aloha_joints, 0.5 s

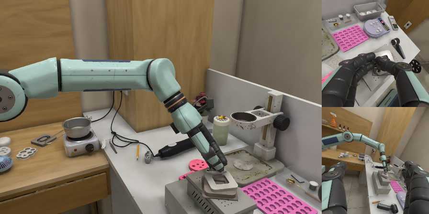R joints 21 14 -10 87 24 123 -80, 560 -300 412, 25 96 -7, 94 -23 27, 152, tips 0 -92 177, 15 90 178, -15 90 178. L joints -15 53 -18 46 9 73 34, 849 50 202, 36 -53 -76, -55 -78 29, 0, tips 0 10 177, 15 -9 177, -15 -12 178. Torso joints 336. Camera 452 -387 585, 43 82 -37, 89 -46 0
[-0.268, 0.922, -0.316, 0.794, 0.156, 1.268, 0.601, 0.00, 0.000, 0.010, 0.177, 0.015, -0.009, 0.177, -0.015, -0.012, 0.178, 0.367, 0.252, -0.174, 1.511, 0.412, 2.151, -1.393, 1.00, 0.000, -0.092, 0.177, 0.015, 0.090, 0.178, -0.015, 0.090, 0.178, 0.336]

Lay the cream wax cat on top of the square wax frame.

[-0.267, 0.923, -0.315, 0.800, 0.159, 1.260, 0.601, 0.00, 0.000, 0.012, 0.177, 0.015, -0.009, 0.177, -0.015, -0.013, 0.178, 0.367, 0.252, -0.174, 1.511, 0.412, 2.151, -1.392, 1.00, 0.000, -0.092, 0.177, 0.015, 0.090, 0.178, -0.015, 0.090, 0.178, 0.336]
